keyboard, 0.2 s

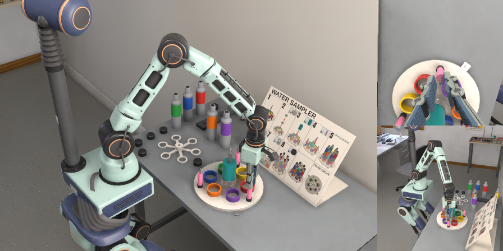R 223 1156 1228, 0 100 1, -49 1 -87, 18. Base. Camera 1264, 0 59 81, 100 0 0

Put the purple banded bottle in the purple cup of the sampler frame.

> a1 r26 w4
